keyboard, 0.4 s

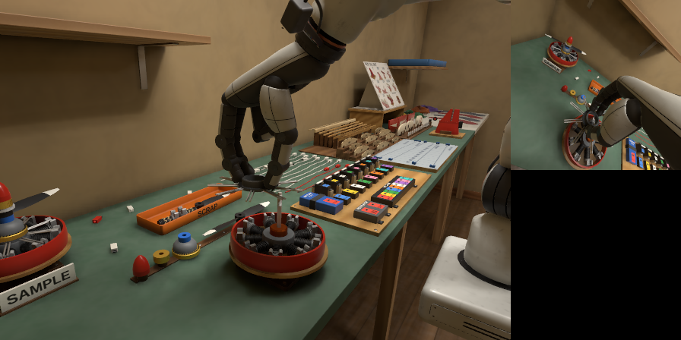R 3 151 474, -1 100 3, -76 -2 64, 34, tips 21 38 176, 34 94 178, 8 94 178, -14 60 80, -31 60 72. Base. Camera 334, 0 29 96, 100 -1 0

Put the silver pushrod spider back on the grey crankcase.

> d37 r10 w42 i1 x15
